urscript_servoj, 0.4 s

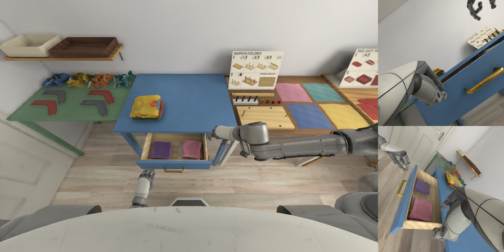R joints 48 68 -93 132 8 -32 47, 453 -148 904, 16 3 -99, 45 89 10, 32, tips 13 18 134, 17 84 135, 7 47 80, -11 43 71. L joints -41 9 -24 107 24 20 -27, 335 209 744, 73 -6 -68, -68 7 -73, 0, tips 17 -41 134, 17 -60 135, 7 -47 80, -11 -43 71. Torso joints 812. Base. Head 0 54. Camera 125 -2 1501, 59 0 -81, 0 -100 0
servoj([0.8370, 1.1918, -1.6260, 2.3026, 0.1417, -0.5571, 0.8154]) # right
rq_move(177) # right
set_thumb([0.013, 0.018, 0.134]) # right
set_index([0.017, 0.084, 0.135]) # right
set_middle([0.007, 0.047, 0.080]) # right
set_ring([-0.011, 0.043, 0.071]) # right
servoj([-0.7108, 0.1598, -0.4156, 1.8627, 0.4229, 0.3515, -0.4689]) # left
rq_move(255) # left
set_thumb([0.017, -0.041, 0.134]) # left
set_index([0.017, -0.060, 0.135]) # left
set_middle([0.007, -0.047, 0.080]) # left
set_ring([-0.011, -0.043, 0.071]) # left
set_torso([0.812])
set_base([0.000, 0.000, 0.0000])
set_head([0.0013, 0.9433])

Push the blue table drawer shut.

servoj([0.4898, 1.3327, -1.3891, 2.3405, -0.1656, -0.4839, 0.9743]) # right
rq_move(172) # right
set_thumb([0.013, 0.016, 0.134]) # right
set_index([0.017, 0.085, 0.135]) # right
servoj([-0.6318, 0.0636, -0.4297, 1.6675, 0.4304, 0.5175, -0.5134]) # left
set_middle([0.007, -0.047, 0.079]) # left
set_ring([-0.011, -0.044, 0.072]) # left
